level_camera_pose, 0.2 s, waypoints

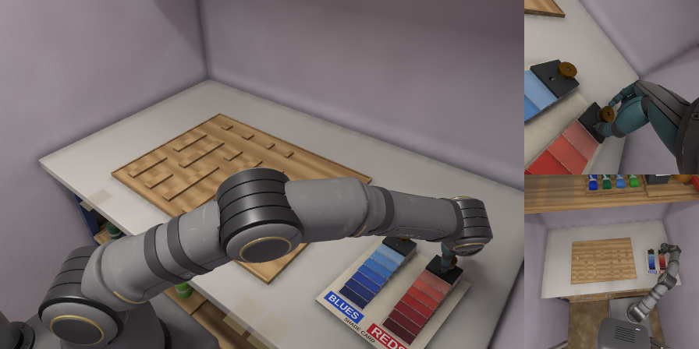R 332 591 478, 2 100 0, 65 -1 76, 23, tips 13 15 104, 13 64 105, 6 37 61. Base. Camera 651, -2 62 79, 100 4 0
R583648369502600500565499576023t500500500i500500500m500500500 B500500500

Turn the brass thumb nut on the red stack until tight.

R582648368500600500565500576023t500499500
